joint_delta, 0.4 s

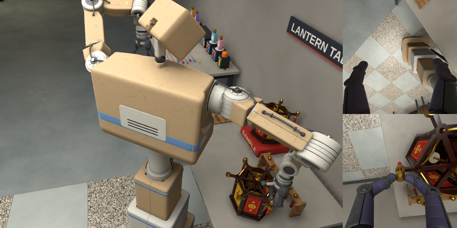R joints 88 112 -138 117 -44 -18 56, 70 -518 220, 0 2 -100, 86 50 1, 14, tips 0 -15 145, 0 16 146. L joints 132 38 -112 111 -84 32 -111, 352 280 545, 0 0 -100, 0 -100 0, 126, tips 0 75 146, 0 -74 147. Torso joints 733. Base. Camera -760 -415 1231, 71 34 -62, 44 -90 2

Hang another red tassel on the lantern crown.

R468440441470602507507486t500514494i500478491 L501501500502500500501500 B500500500
